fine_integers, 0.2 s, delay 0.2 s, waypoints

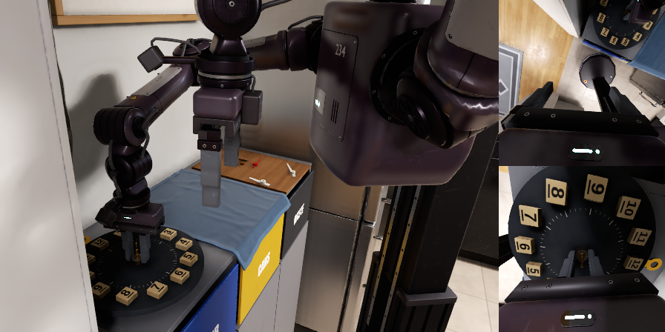R 486 -64 51, 0 -1 -100, 95 -31 0, 23. L 329 161 342, 0 0 -100, -28 -96 0, 110. Base. Camera 365 605 553, -14 -90 -40, -99 14 5
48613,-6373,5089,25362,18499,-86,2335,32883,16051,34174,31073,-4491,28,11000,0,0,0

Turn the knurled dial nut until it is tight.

48638,-6347,5157,28198,13819,-108,1434,32869,16077,34155,31076,-4388,55,11000,-37,-30,-5
